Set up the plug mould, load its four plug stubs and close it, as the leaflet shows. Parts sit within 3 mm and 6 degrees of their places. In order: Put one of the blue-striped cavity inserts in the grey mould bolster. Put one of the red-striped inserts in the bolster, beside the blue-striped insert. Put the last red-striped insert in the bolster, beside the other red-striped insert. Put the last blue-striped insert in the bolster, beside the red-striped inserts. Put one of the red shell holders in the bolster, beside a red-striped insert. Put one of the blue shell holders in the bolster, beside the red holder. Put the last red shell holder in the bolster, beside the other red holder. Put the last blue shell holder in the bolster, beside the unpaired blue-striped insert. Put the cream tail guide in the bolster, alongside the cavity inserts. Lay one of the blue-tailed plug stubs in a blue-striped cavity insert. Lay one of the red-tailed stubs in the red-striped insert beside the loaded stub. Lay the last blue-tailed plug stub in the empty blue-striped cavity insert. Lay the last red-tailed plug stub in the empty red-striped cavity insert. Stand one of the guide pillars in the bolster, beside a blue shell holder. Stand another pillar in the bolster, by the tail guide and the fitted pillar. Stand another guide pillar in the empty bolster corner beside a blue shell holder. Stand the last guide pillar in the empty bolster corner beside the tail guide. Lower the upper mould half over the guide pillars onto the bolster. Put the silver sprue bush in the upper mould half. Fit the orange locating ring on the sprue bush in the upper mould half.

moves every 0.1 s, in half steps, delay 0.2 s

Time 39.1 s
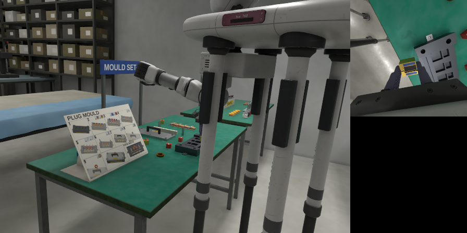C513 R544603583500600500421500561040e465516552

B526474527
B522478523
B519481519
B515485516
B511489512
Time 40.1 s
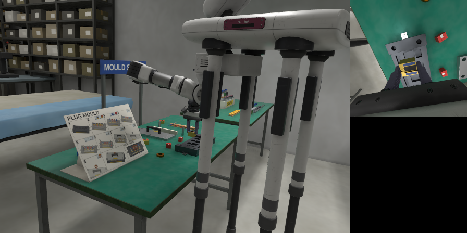C513 R529603602500600500414500551040e454516562

R499502502
R498514503500498500500
R496528507500496500500
R495534504500496500500
R499530502
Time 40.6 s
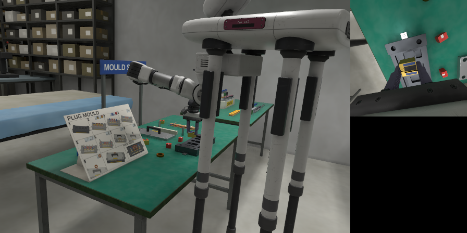C513 R529605603500600500413500550040e454516563

R501518498
hold
R500498500
hold
R500500500
R500518500500498500500
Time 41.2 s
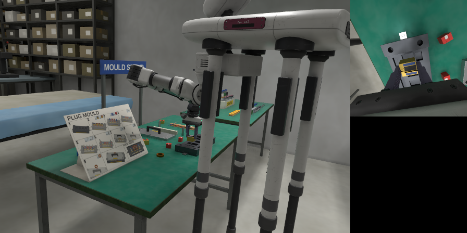C513 R529610603500600500413500549040e454520564

R500536500
R501540498
R501532498502500501500
R501522498
R500516500
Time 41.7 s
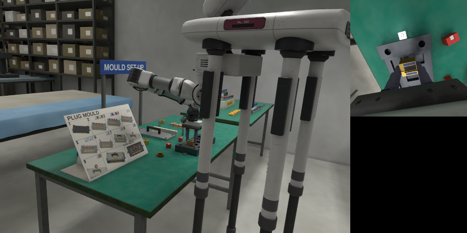C513 R529617603500600500412500548040e454524566

R500512500
R499514502
hold
hold
hold
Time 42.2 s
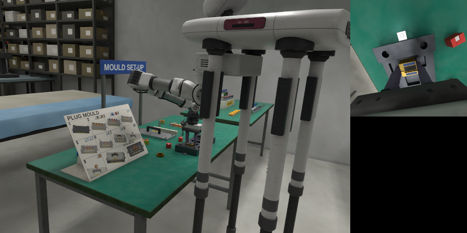C513 R528621603499600501412499548040e454527567

R502510501
R502516501
R502520501
R501522503
hold
hold
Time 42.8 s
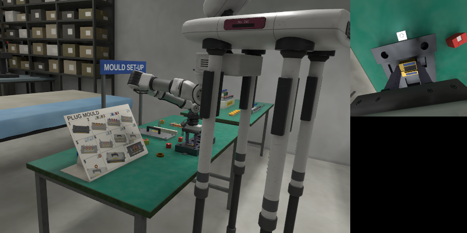C513 R529623603499600501412499548040e454528568

R500506500
R500502500500500500510
R502500501500500500508
hold
hold
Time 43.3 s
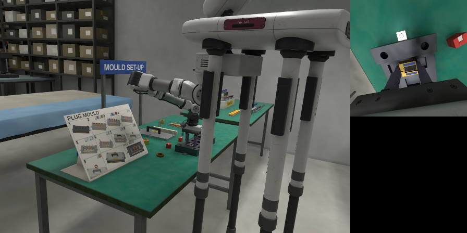C513 R529623603499600501412499548040e454529567

hold
hold
hold
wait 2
R497482501
R492464502500504500516
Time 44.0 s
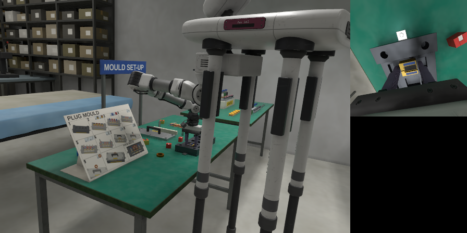C513 R529623603499600501412499548048e454529568

R469456509500512500500
R442460519500520500500
R418470527500526500500
R404482531500528500500
R399490532500530500500
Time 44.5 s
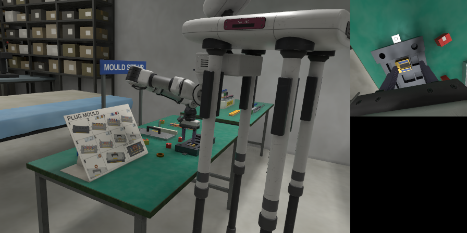C513 R523615605499600501416499555063e452521561

R397496531500530500500
R396498533500530500500
R396498533500530500500
R397498531500530500500
R399500532500532500500
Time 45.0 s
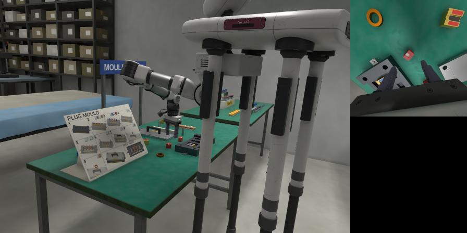C513 R497612612500600501433499574064e449516546

R399504532500532500500
R400506530499530502500
R412514526499526502500
R428520522500522500500
R456528515500516500500
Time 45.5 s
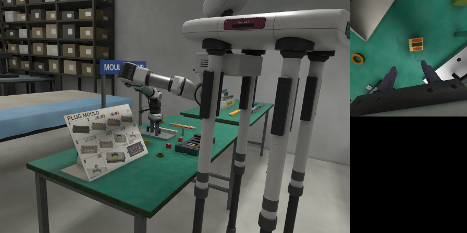C513 R470612620500600500456500590064e448518541

R480528506
R496520502
hold
hold
hold
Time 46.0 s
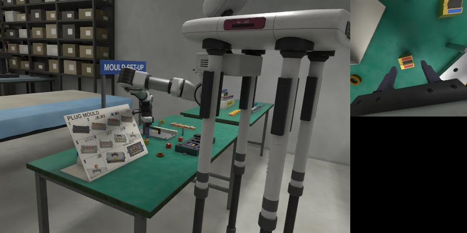C513 R459618624500600500466501594064e447524542

R498516492502498501500
R497530486502496501500
R497536489
R500530496
R501518498
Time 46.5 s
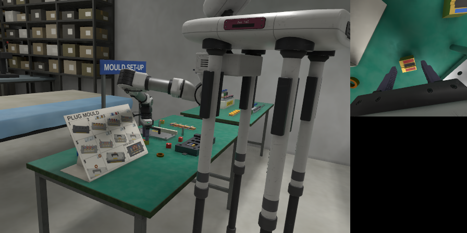C513 R459621622500600500465500594064e447525541

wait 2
R500500500500500500460
R500500500500500500460
R500500500500500500460
hold
R500500500500500500460
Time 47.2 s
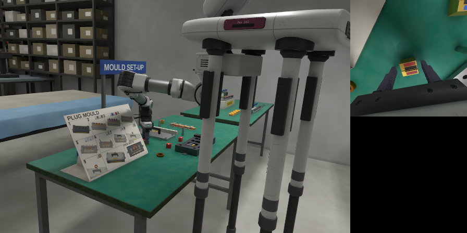C513 R459625621500600500464500593064e447527542

R500500500500500500460
R500500500500500500490
R500500500500500500490
R500500500500500500490
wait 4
R500480500
R504458500500498500500
R526440499500490500500
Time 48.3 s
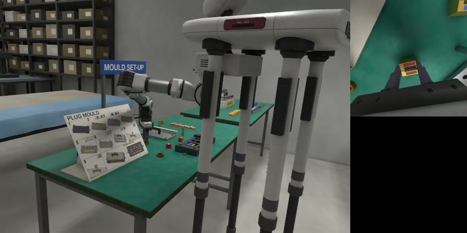C513 R459625622500600500464500593040e447527542

R554434495500480500500
R585446491500474500500
R602464490500472500500
R614478490500472500500
R614484490500472500500
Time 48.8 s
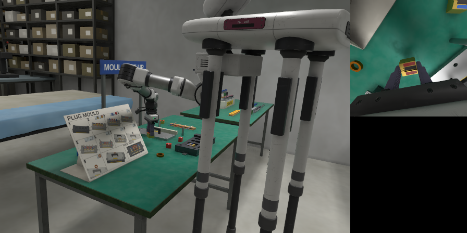C513 R467614621500600501456499590040e448518541

R615488488500470500500
R615490488501470498500
R615490488501472498500
R615490488500472500500
R615494488500470500500
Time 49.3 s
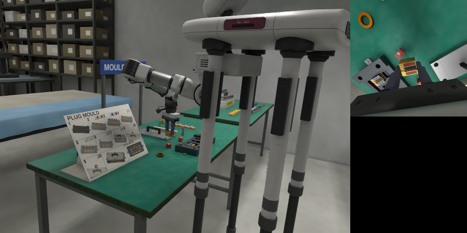C513 R499609618499600501432499574040e451514551

R612498489500470500500
R602506490499474497500
R587514492499478497500
R554526495500484500500
R525530497
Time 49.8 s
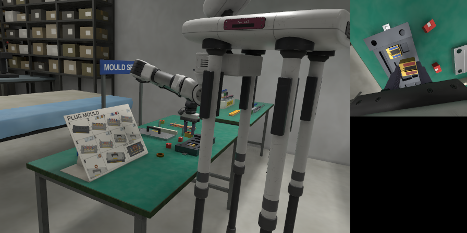C513 R528608615499600501416499555040e458515571

R505520499
hold
hold
hold
R499512502500498500500
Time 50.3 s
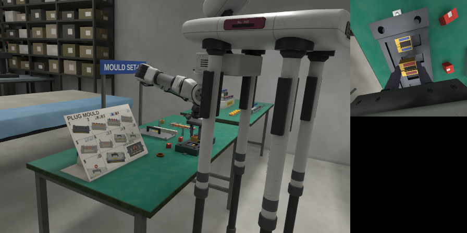C513 R535614615499600501413499549040e462519578

R499524502
R499524502
R499518502
R500512500
R501510498
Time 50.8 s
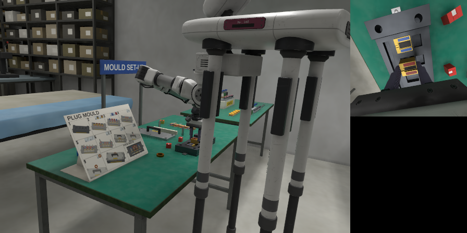C513 R535618615499600501412499548040e462522579

R500510500
R500512500
hold
hold
R500506500
